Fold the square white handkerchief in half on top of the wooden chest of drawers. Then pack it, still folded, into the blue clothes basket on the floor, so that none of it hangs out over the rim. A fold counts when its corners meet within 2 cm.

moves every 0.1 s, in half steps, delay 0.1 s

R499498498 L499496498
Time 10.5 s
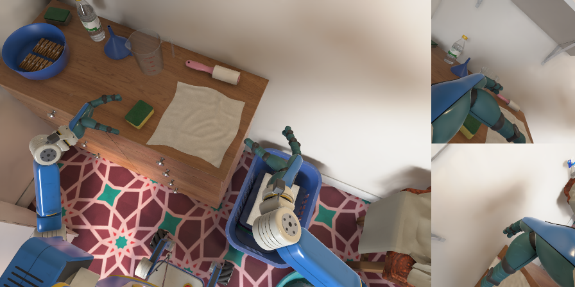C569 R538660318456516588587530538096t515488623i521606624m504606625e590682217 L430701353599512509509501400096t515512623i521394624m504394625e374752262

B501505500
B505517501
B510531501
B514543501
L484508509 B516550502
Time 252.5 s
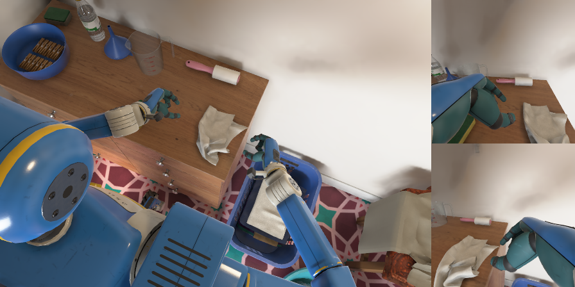C569 R534720335445573540547487588019t515523625i515570625m506544574e567656220 L474708363561579507511500401019t515477624i515430625m506457574e370703330

R489522500519478505500
R489522500519480505500
R489522500519480505500
R488522498520478502500
R488520498520478502500
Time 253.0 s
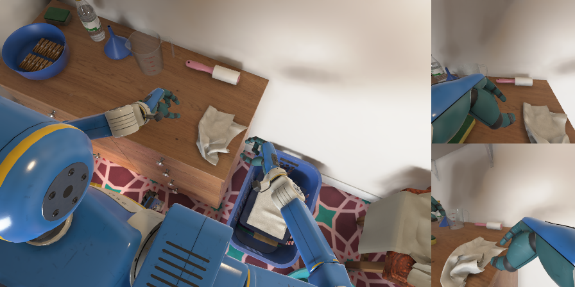C569 R532726335435564541531473591019t515523625i515570625m506544574e566662224 L474708363561579507511500401019t515477624i515430625m506457574e370703330

R489520500521478504500
R489522500519478505500
R489522500519478503500
R487520499517480504500
R489516500514484503500
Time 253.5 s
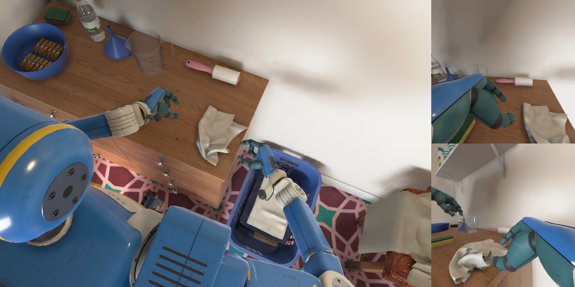C569 R529731335425554538514457589019t515523625i515570625m506544574e565669231 L474708363561579507511500401019t515477624i515430625m506457574e370703330

R491510499512488502500
hold
hold
hold
hold
hold
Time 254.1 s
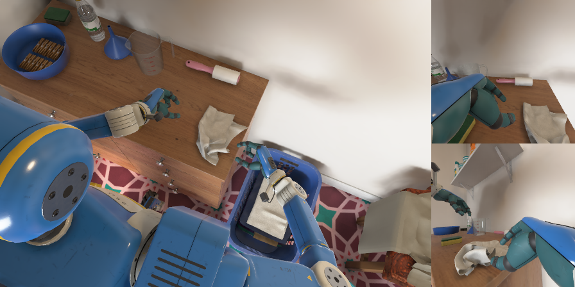C569 R527734335421550535507451587019t515523625i515570625m506544574e564674235 L474708363561579507511500401019t515477624i515430625m506457574e370703330

R500496500
R501496502
hold
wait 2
R496498500496502502500 L510506502499502498500t500495500i500505500
R496500500489506505500 L525518507500504496500
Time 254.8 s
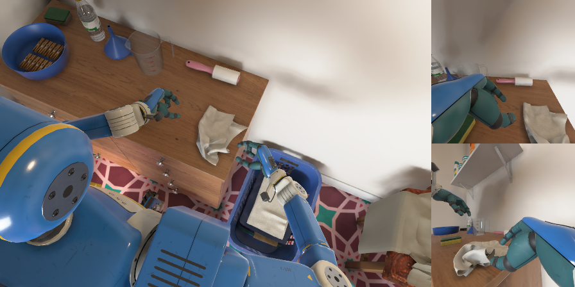C569 R528734335421550535508451587019t515523625i515570625m506544574e564674235 L475709363561579507511500401019t515477624i515430625m506457574e370703330

R494502500482512508500 L543530510500506496500t500495500
R492502501478514509500 L555538512500508494500t500496500i500505500
R492504501477516512500 L564542512500510494500t500496500i500505500e534504508
R492504501474518511500 L564546514501510493500t500496500i500505500e536502509
R492504501472518512500 L567546515501510493500t500496500i501505500e541502509
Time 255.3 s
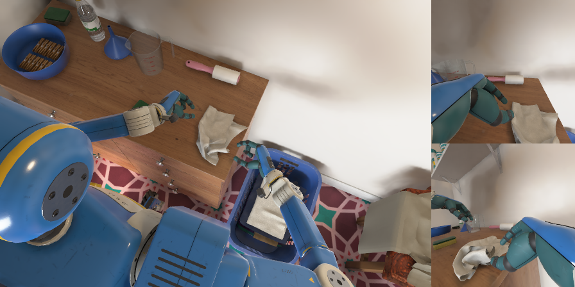C569 R527735336421550536521467592019t515523625i515570625m506544574e564672233 L488718366564576502504499400008t515470624i515437625m506457574e376704331

R490502502472516512500 L567546515501510491500t500496500i501505500e544504506
R490504502472516512500 L567546515501510491500t500496500i501505500e545502505
R490504502474516511500 L564546514501508493500t499496500i500505500e547502504
R488504503476516510500 L562548513500508494500t499496500i500505500
R484506504482512508500 L554550510500508494500t499496500i500505500
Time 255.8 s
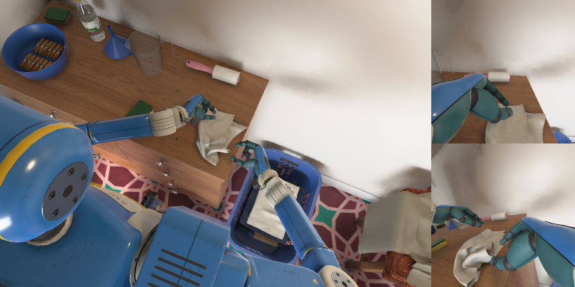C569 R525737337421550535536492593019t515523625i515570625m506544574e566668232 L505730369569573497496500400000t515464624i516444626m506457574e387705333

R481506506489508505500 L539546505t500496500i500505500
R480508508494504502500 L526540500t500496500
R480508508 L516536498
R481508506 L511536495t501490496i502511496m500500499
R481506506 L511532495t501496498i501506498m500500497e517502493
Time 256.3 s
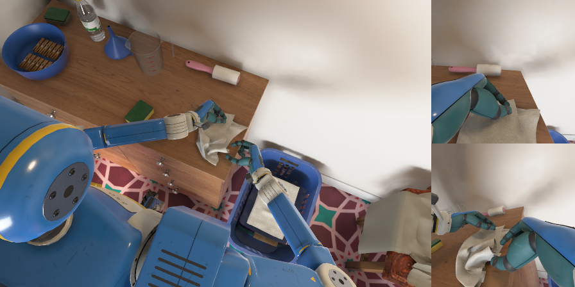C569 R521740339421550535541500591019t515523625i515570625m506544574e565670233 L514741370570571495493500400000t515460625i516448626m506457574e396706331

R483506505 L509528496
L506514500t501497499m500500497
R494500500 Lt502482493i503519492m500500497
L497504499t504469484i507532482m500500497
R498498501 Lt505461477i508539474m500500497
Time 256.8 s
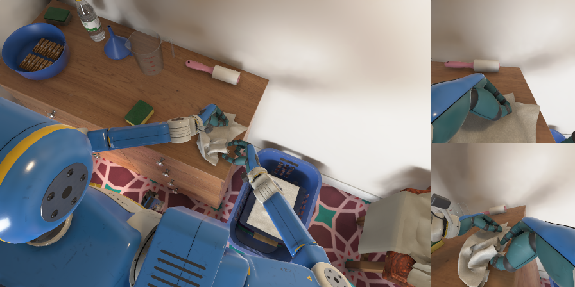C569 R518741339421550535541500591019t515523625i515570625m506544574e564673234 L516745370571571495493500400000t516460624i517450625m506456570e398706329

Li508538474m500500497
Lm500500497
Rt500506499i500496500 Lm500500497
Lm500500497
Rt500506500i500496500 L494504502m500499498
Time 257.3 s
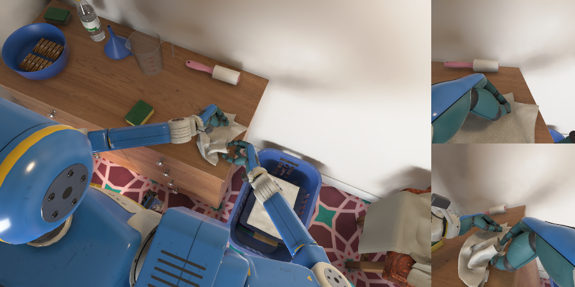C569 R518741339421550535541500591016t515526624i515569625m506544574e564673234 L516745369571571495493500400000t515458623i517451625m506456565e399706329

Rt500504500i500496500
Rt500503500i500496500 Lm500499499
Rt500504500i500496500
Ri500496500
Rt500504500i500496500
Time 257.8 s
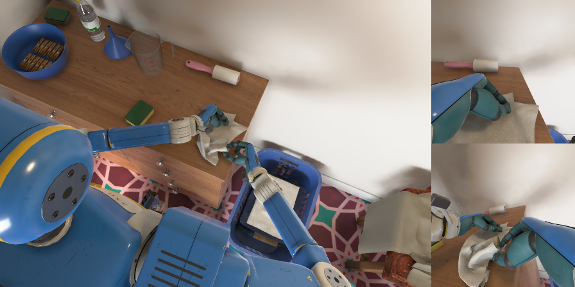C569 R518741340421550535541500591006t516532624i516563625m506544574e564673234 L516745369571571495493500400000t515458623i517451625m506455563e399706329

Rt499504500i500496500
Rt499504500i500495500
Rt500504500i501495500
Rt500504500i500495500
Rt500504500i500495500
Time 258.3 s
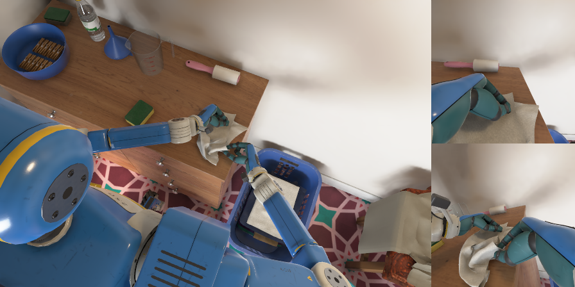C569 R518741340421550535541500591000t515537624i516557625m506544574e564673234 L516745369571571495493500400000t515458623i517451625m506455563e399706329

Rt500504500i501495500
Rt500505500i501494499
Rt500507499i501493498
Rt500508499i501493498
Rt500506498i501494498
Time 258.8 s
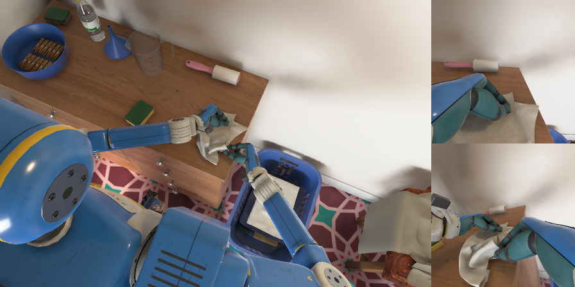C569 R518741340421550535541500591000t515539625i516554626m506544574e564673234 L516745369571570495493500400000t515458623i517451625m506455563e399706329

Rt501510497i502489497m500500498
Rt501514495i502485495m500500497
Rt501514495
Rm500500497
Rm500500497
Rm500500497
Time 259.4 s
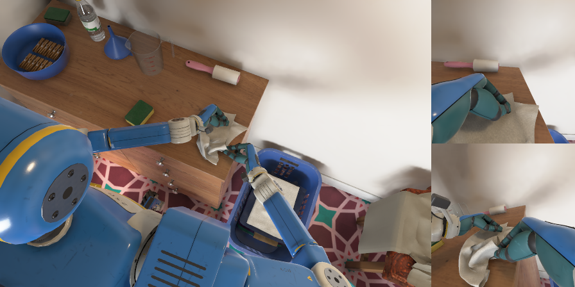C569 R518741340421550535541500591000t515539626i516553626m506544570e564673234 L516745369571570495493500400000t515458623i517451625m506455563e399706329

Rm500500497
Rm500500497
Rm500500497
Rm500500497
Rm500500497
hold
Rm500501498
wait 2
R497494497496502502500
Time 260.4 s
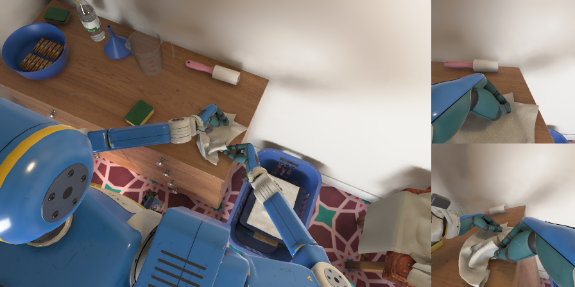C569 R518741340421550535541500591000t515539626i516553626m506545563e564673234 L516745369571570495493500400000t515458623i517451625m506455563e399706329

R495492493493504503500
R494490492491506504500
R494490492489508505500
R494488490489508505500
R494488490489506505500
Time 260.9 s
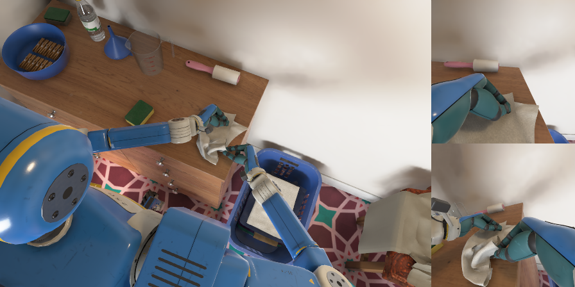C569 R517740338421550536545508589000t515539626i516553626m506545563e564672233 L516745369571570495493500400000t514458623i517451625m506455563e399706329

R494488492489506505500
R494488492489506505500
R494490492489508505500
R494490490489506505500
R494490490489506505500 L494504502
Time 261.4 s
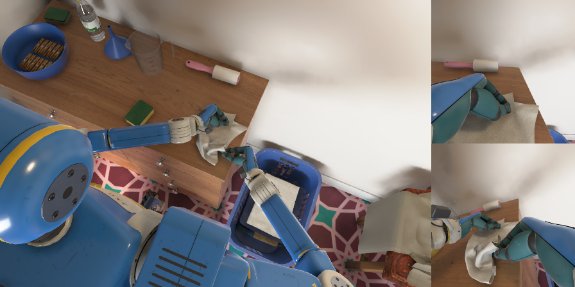C569 R516737336421550535550518585000t515539626i516553626m506545563e565669230 L516745369571570495493500400000t514458623i517451625m506455563e399706329

R494492490489508505500
R493494488489508505500
R493496488488508507500
R493496488487508505500
R493498488489508505500
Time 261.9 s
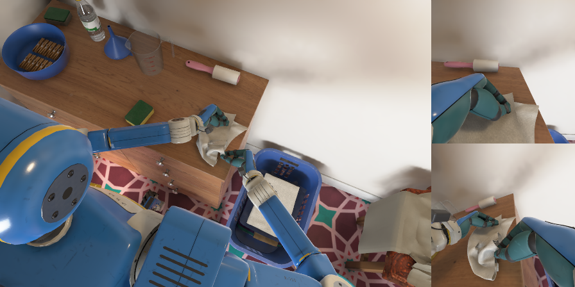C569 R515736333421550535554529579000t515539626i516553626m506545563e565667228 L516745369571571495493500400000t514458623i517451625m506455563e399706329

R493496488489506505500
R493496488489506505500e505488502
R493498488487508505500
R491498489487508505500
R493496488487508505500
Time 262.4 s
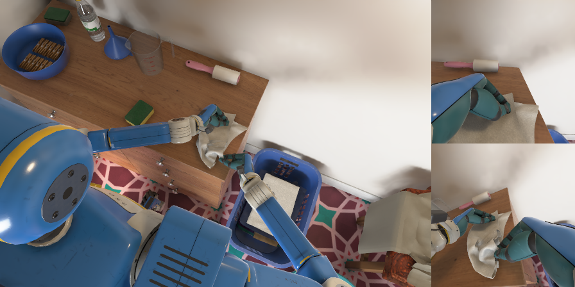C569 R514736330421550536557539572000t515539626i516553626m506545563e566665227 L516745369571570495493500400000t514458623i517451625m506455563e399706329

R493496488487508505500i502486495
R493496488487508505500
R493498488489506505500
R492498486489506505500
R492498486487508505500
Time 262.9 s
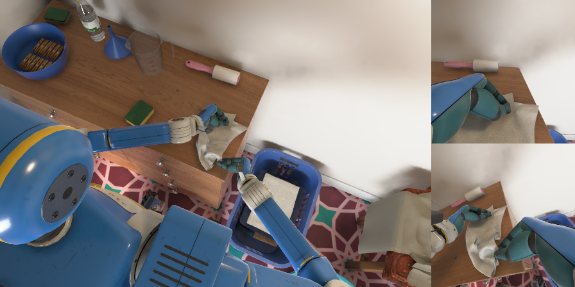C569 R512736327421550535560549564000t515539626i516553626m506545563e566664226 L516745369571570495493500400000t514458623i517451625m506455563e399706329

R493498488487508505500
R492498490491506504500
R495498493494504502500
R497498497
hold
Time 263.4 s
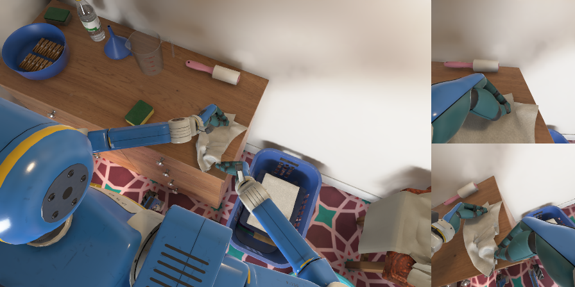C569 R511736324421550536561556556000t515539626i516553626m506545563e566663225 L516745369571570495493500400000t514458623i517451625m506455563e399706329

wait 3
R498498501
hold
hold
R497498497498502501500
R495500493497506503500
R494500492495508504500
R494500490495510504500
R494500490494510502500
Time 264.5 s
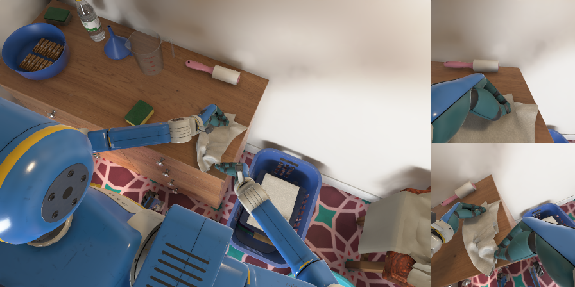C569 R511736323421549537562558553000t515539626i516553626m506545563e565664224 L516745369571570495493500400000t514458623i517451625m506455563e399706329

R494500490495508504500
R495500489495508504500
R494500490495510504500
R494500490495510504500
R494498490495508504500
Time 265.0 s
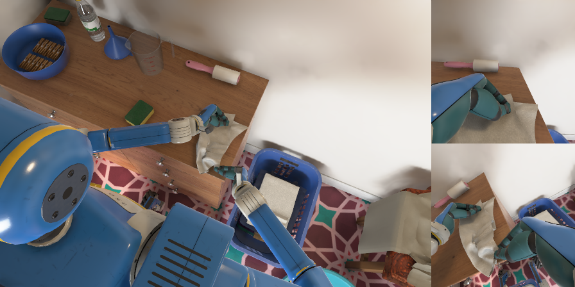C569 R510737321423548541564562546000t515539626i516553626m506545563e563666220 L516745369571570495493500400000t514458623i517451625m506455563e399706329

R494500490494508502500
R494500490494510502500
R494500490497510503500
R494500490495510504500
R494500490495508504500
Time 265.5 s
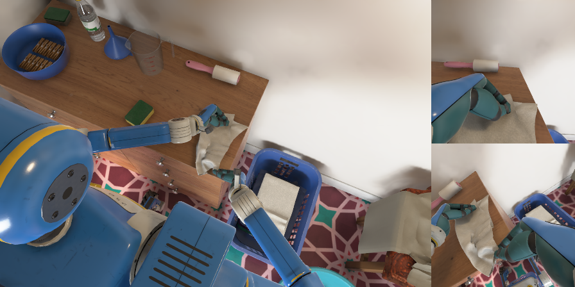C569 R509737319425548545565565539000t515539626i516553626m506545563e561668217 L516745369571570495493500400000t514458623i517451625m506455563e399706329

R496498491495508504500
R496500491497508503500
R494500492496508502500
hold
R497496499498502501500
